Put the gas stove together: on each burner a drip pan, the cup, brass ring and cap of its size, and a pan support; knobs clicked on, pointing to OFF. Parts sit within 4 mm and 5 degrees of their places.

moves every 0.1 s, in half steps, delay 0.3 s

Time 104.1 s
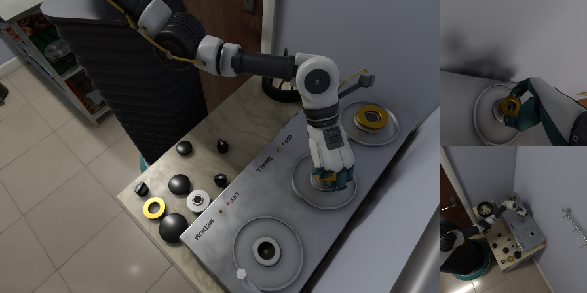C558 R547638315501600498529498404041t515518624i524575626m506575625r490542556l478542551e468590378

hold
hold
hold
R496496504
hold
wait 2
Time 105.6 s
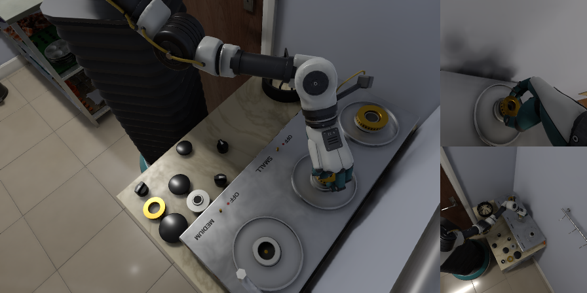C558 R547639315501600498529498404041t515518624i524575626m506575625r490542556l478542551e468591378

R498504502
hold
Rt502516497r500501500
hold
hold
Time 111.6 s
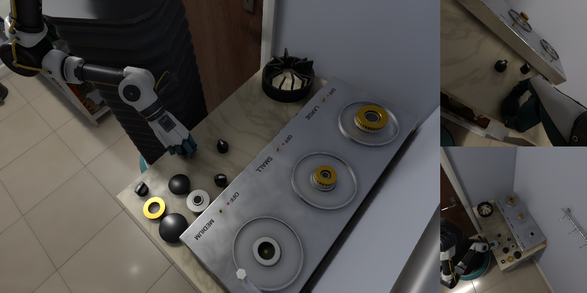C558 R456666355501600499573499432044t515517624i524576625m506576625r490540564l479540558e363601395

R502496500r500500497l500500498
R502486500
R506476500r500501497l500501498
R526468491500504500500
R551462480500510498500
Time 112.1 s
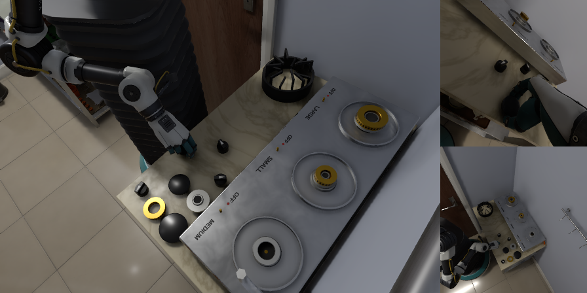C558 R456666355500600499573499432044t515517624i524576626m506575625r490540560l479540554e363601394

R581458469500514500500r499501499l500501499
R601454460500516500500
R608452456500518500500
R606452456498518500500r500501499l500501499
R608452456498518500500
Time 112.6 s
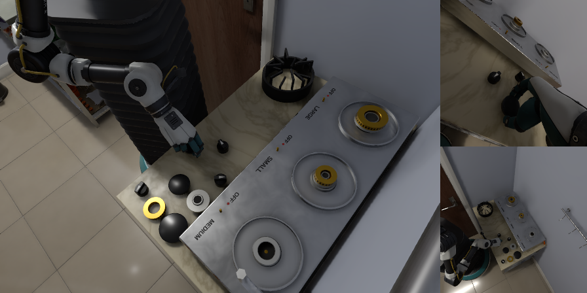C558 R468657350501600499568499427044t515517624i524576626m506575625r490541557l478541552e377609390

R609452458500518500500
R607452458500518500500
R609452458498518500500
R608454456498518500500
R610456456498518500500
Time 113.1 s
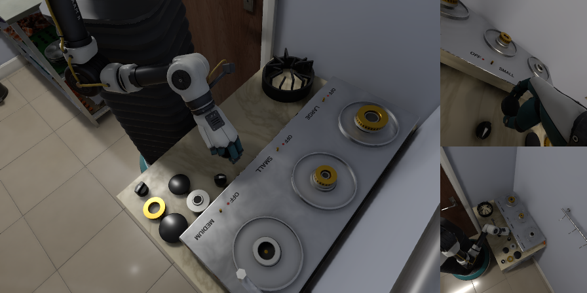C558 R496646338501600499555499416044t515517624i524576626m506575625r490542556l478542551e412616385

R610464456500518498500
R610470456500518498500
R602482456498518498500
R595492461498516498500
R583500465498512498500
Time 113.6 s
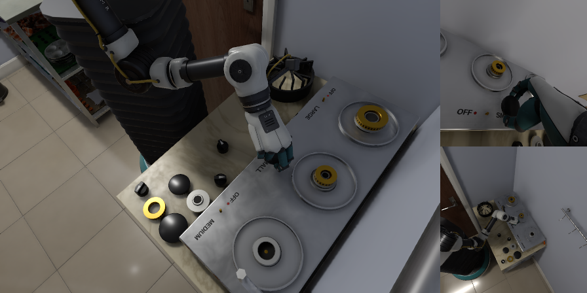C558 R525636326500600499541499409044t515517624i524576626m506575625r490542556l478542551e447607381

R571504469498510498500
R545504478
R518500491498504498500
hold
hold
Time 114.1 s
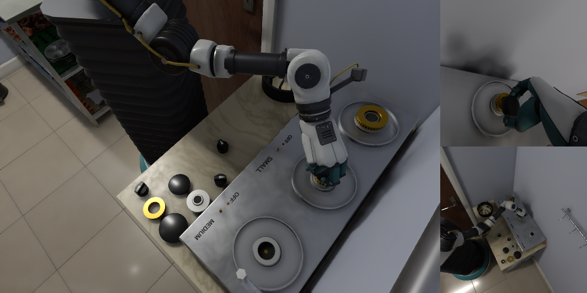C558 R547636316500600499529499404044t515517624i524576626m506575625r490542556l478542551e469590378

hold
hold
hold
R498496504
R496496504
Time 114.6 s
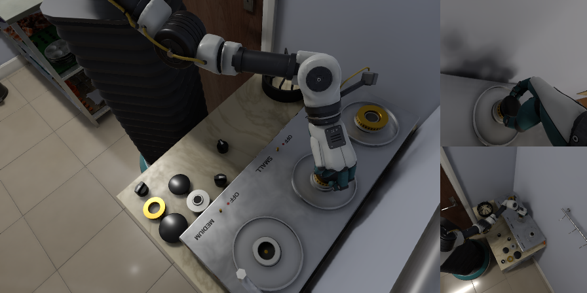C558 R548637315501600498528498404044t515517624i524576626m506575625r490542556l478542551e469589378

hold
R496494502
hold
hold
Rt500516497m500494499r500501500
R496498502
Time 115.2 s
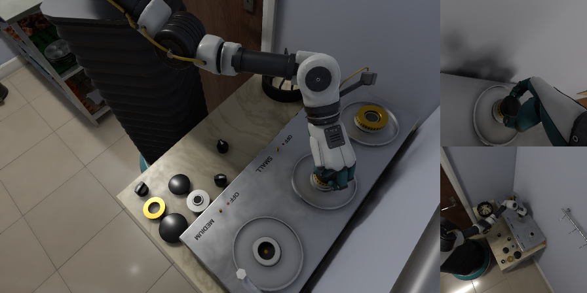C558 R548636315501600498528498404044t515517624i524576626m506575625r490542556l478542551e469590378

R494500502
R496504502
R498504504
R498504504
R498506504
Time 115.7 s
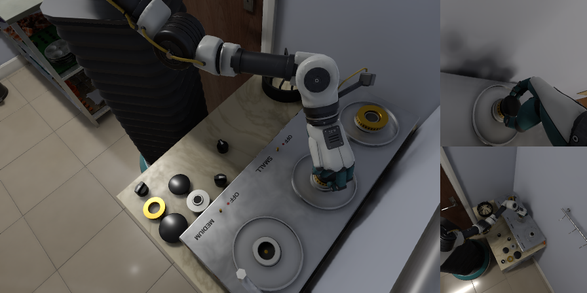C558 R547637315501600498528498404044t514517624i524576626m506576626r490543556l478542551e468590378

R498506502
R498504502
Rt502515497i499492498m500493498
hold
hold
